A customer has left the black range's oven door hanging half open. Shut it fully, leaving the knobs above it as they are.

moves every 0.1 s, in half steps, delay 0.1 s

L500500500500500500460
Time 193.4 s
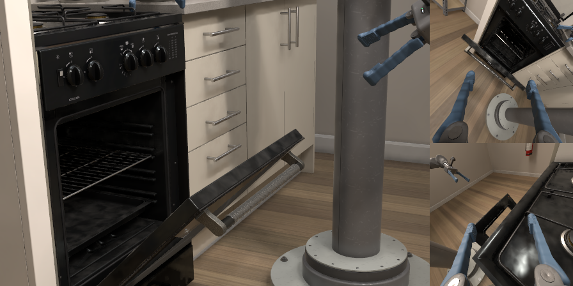C515 R464524701523548415403503475124e508493815 L578547579426557536510457590124e690497608

L498510509496502499460
L493526522491508495460
L487552543480514493500
L479578560472520491460
L475598574467524490460
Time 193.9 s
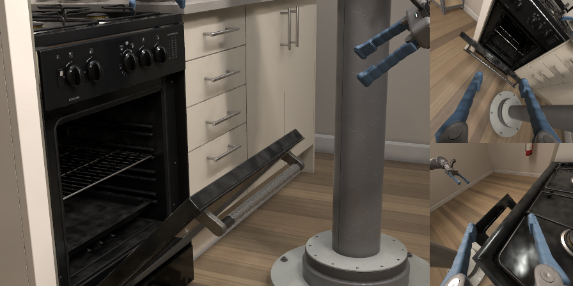C515 R464524701523548415403503475124e508493815 L577552583429561535513462592084e690498608

L475608582465528490460
L474610583463528492460
L474612583464528495460
L473614580465528496460
L475616579467528497460
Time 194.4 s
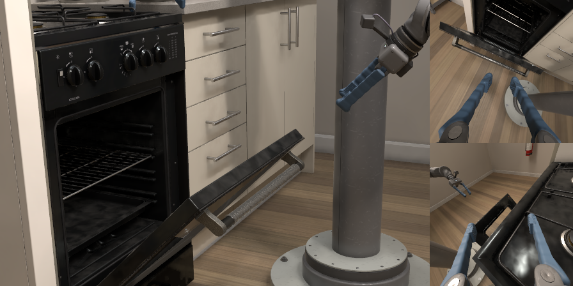C515 R464524701523548415403503475124e508493815 L571577601440574531532487594044e684506612

L473618578468528498460
L474618576468530498460e456556537
L474620573467530500460
L473620570467532500500
L474622566466532502500
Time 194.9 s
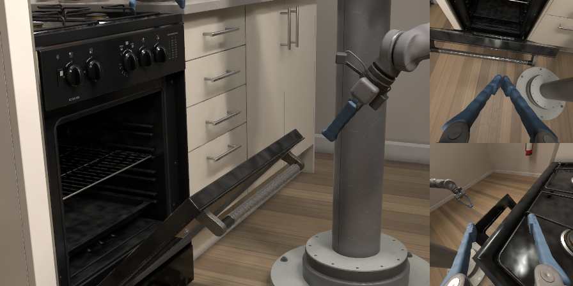C515 R464524701523548415403503475124e508493815 L566602616446580525551507586000e675517619

L474622563464532500500
L476620557464534500500
L475618552464534500500
L476612544468532498500
L474608540473526499500
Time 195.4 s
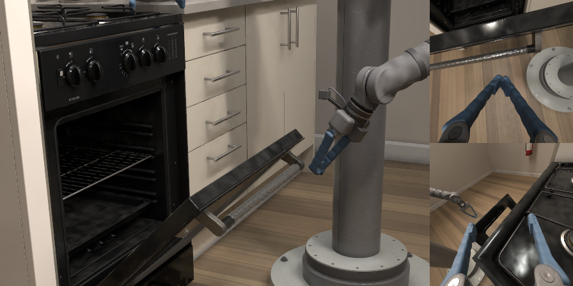C515 R464524701523548415403503475124e508493815 L560626628451585518570526567000e662527628

L473592535483518499500
L474574528490510500500
L479548517
L485526509
hold
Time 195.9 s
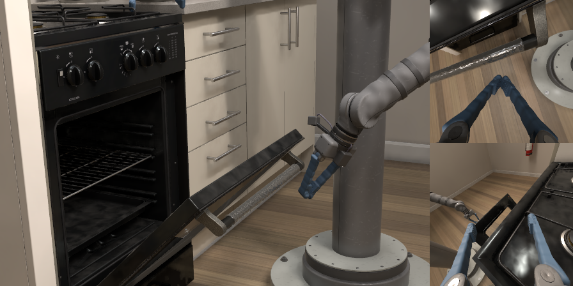C515 R464524701523548415403503475124e508493815 L556640633452587515575531558000e651531634

hold
hold
L500498500
L491492505
L480486513
L468480518
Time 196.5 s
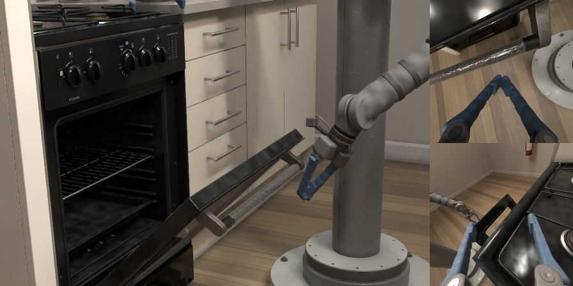C515 R464524701523548415403503475124e508493815 L555640634452587515575531558000e649531635

L461474521
L460468522
L459460524500502500500
L457452523499502502500
L449444527500504503500
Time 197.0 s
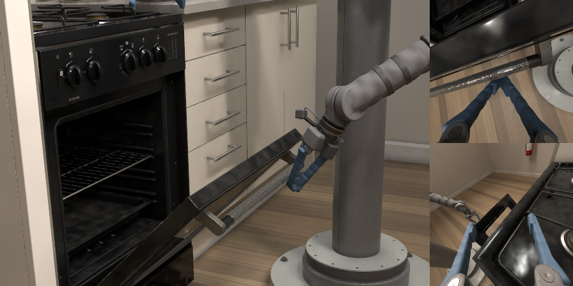C515 R464524701523548415403503475124e508493815 L548634638453587515575531558000e648531635

L444440530500504503500e484500501
L439436534500504503500
L432434536499506504500
L427432539
L424434540500506503500
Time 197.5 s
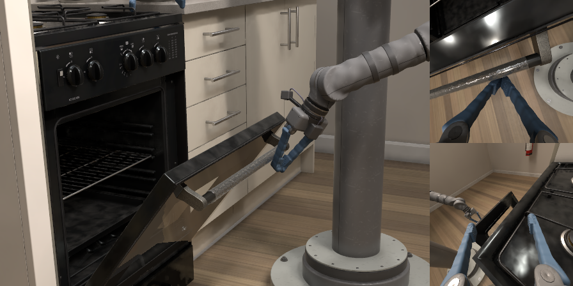C515 R464524701523548415403503475124e508493815 L537622643451586516576533556000e644531634

L421434543500506503500
L421438543500506503500
L420440545499506504500
L419444543499506504500
L415446545
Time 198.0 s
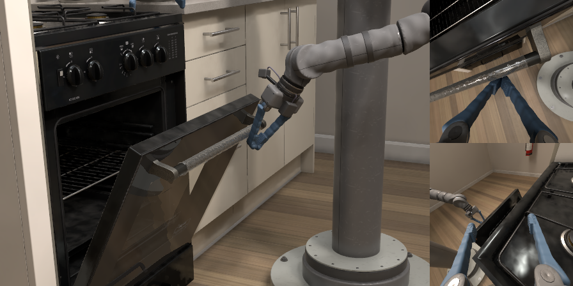C515 R464524701523548415403503475124e508493815 L521609652450585517577535554000e633529635

L415448545500506503500
L415452545500506503500e418478505
L415456545500506503500e415470502
L415460545500506503500e412462500
L413464547500504503500e410460506
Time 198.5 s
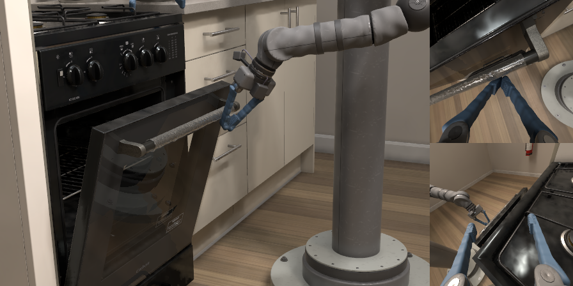C515 R464524701523548415403503475124e508493815 L505600660449584519578537551000e620526636

L413468544498504503500e407456509
L412470546498504503500e409458523
L413474544499506504500e408456530
L421478540e416456534
L430482535500504503500
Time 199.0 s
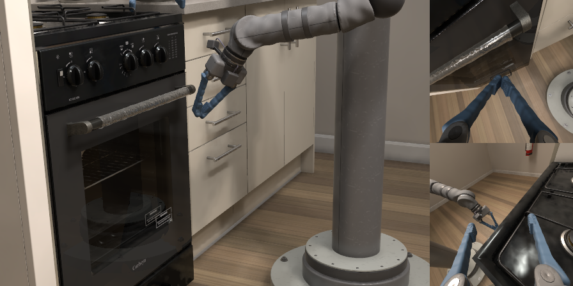C515 R464524701523548415403503475124e508493815 L486593670447583520579539547000e597516640

L442486529
L456490524499502502500
L472494516e470480520
hold
hold
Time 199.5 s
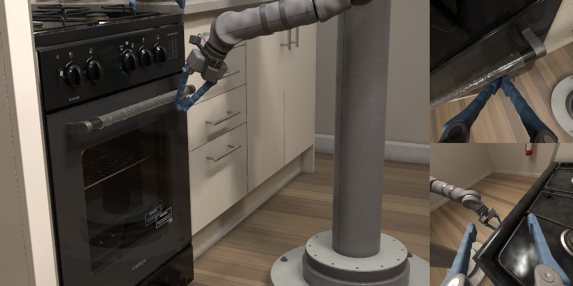C515 R464524701523548415403503475124e508493815 L477591675447582521580539546000e589511645

hold
L488494506
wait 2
L507494498
L525492487
L558488471
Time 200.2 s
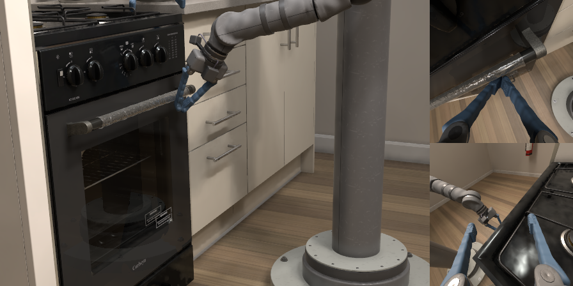C515 R464524701523548415403503475124e508493815 L477591675447582521579540546000e590511643

L588488454500500500540
L603482448501500498540
R500500500 L607474446501500498540
L606466448501502498540
L599462450500502500540
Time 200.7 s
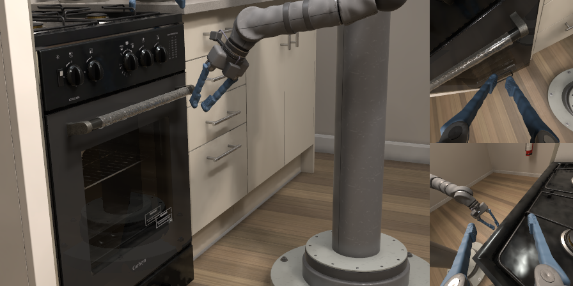C515 R464524701523548415403503475124e508493815 L494587666447582521579540546047e609514625

L582464459500502500540e580494438
L560470471501500498540
L535482481501500498536
hold
L505498496
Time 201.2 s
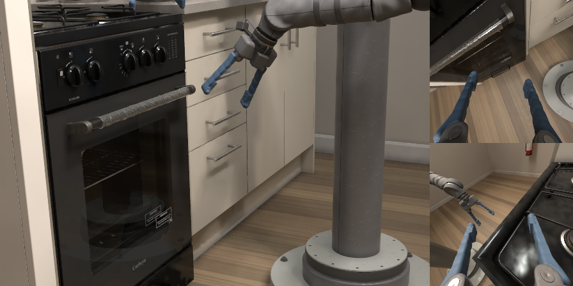C515 R464524701523548415403503475124e508493815 L508581659447582521579540546124e620513616

hold
hold
hold
hold
hold
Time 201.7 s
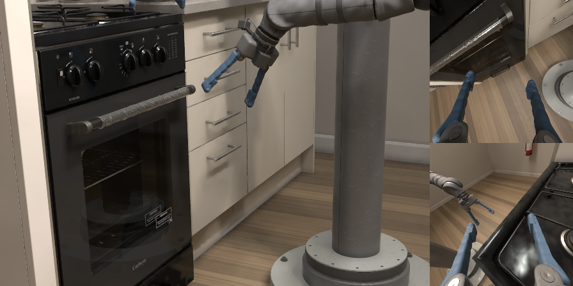C515 R464524701523548415403503475124e508493815 L509580658447582521579540546124e620513616

hold
hold
hold
hold
hold
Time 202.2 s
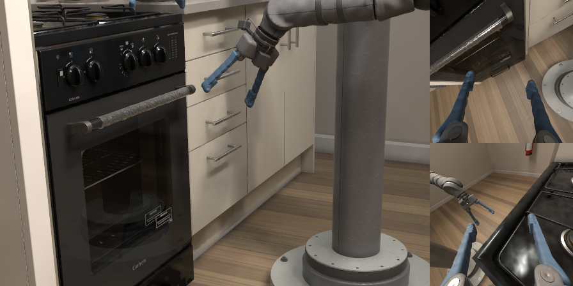C515 R464524701523548415403503475124e508493815 L509580658447582521579540546124e620513616

done
